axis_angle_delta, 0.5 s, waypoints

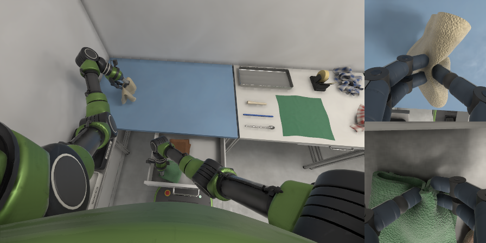R 275 141 693, 0 0 -100, 100 9 0, 11, tips 0 -12 139, 12 14 142, -12 18 143. L 654 411 969, 17 0 -98, 1 -100 0, 1, tips 0 15 144, 12 -4 146, -12 -3 145. Base. Head 6 63. Camera 97 9 1692, 45 4 -89, 10 -99 0

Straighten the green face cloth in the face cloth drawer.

right position: 0.0 0.0 0.5; rotation: 0.22 -0.35 -0.91 0.1; gripper: 1.5; thumb: 0.0 -0.4 0.5; index: 0.0 0.1 0.3; middle: 0.0 -0.1 0.2
left position: 0.0 0.0 0.0; gripper: 0.0; thumb: 0.0 -2.9 -1.6; index: 0.0 2.3 -1.3; middle: 0.0 2.2 -1.2
base: 0.0 0.0 0.0
head: 0.1 0.0
